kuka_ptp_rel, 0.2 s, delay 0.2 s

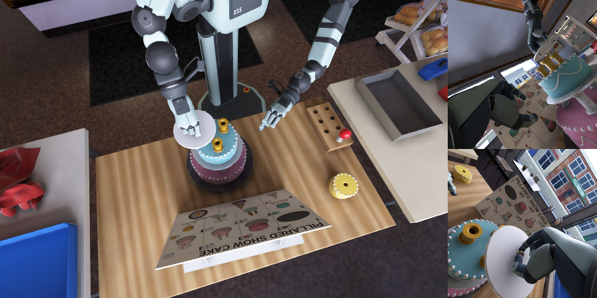R joints 152 -4 -50 115 -40 -6 -8, 473 -402 288, 1 -1 -100, 98 -18 1, 2, tips 14 28 90, 16 47 91, 5 37 52, -8 36 47. L joints 98 0 40 79 -41 12 -65, 534 -198 195, 20 -73 -65, -34 57 -75, 21, tips 13 -16 104, 13 -62 105, 5 -37 62, -8 -34 55. Torso joints 687. Base. Camera 775 -457 799, -37 17 -91, 52 85 -5

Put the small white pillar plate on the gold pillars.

R: PTP_REL {A1 -0.19, A2 -0.80, A3 0.60, A4 0.13, A5 -0.58, A6 0.64, A7 0.19}
R: GRIP(0.0)
L: PTP_REL {A1 0.05, A2 0.02, A3 -0.01, A4 0.12, A5 -0.02, A6 0.07, A7 -0.05}
L: GRIP(20.8)
